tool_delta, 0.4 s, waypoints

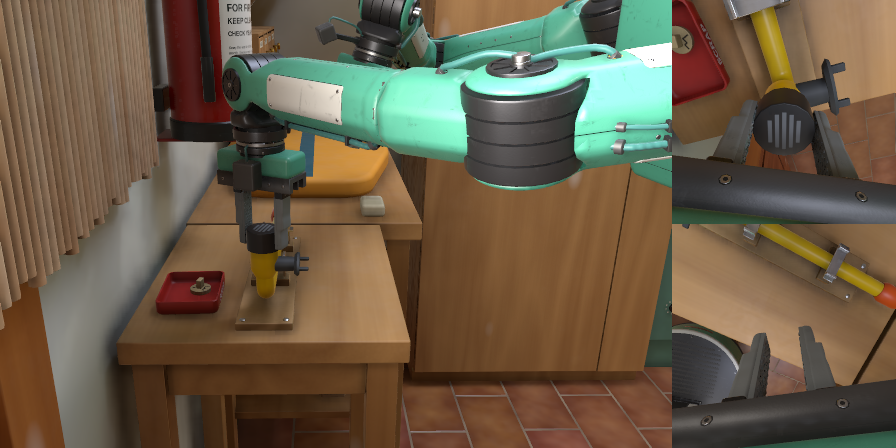R 21 200 981, -28 96 -4, -60 -14 79, 26. L -98 303 802, 0 100 0, 91 0 -42, 45. Base. Camera 428, 0 33 94, 100 -1 0

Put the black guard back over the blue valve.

R500500500 L500500501500500595490 B500500500
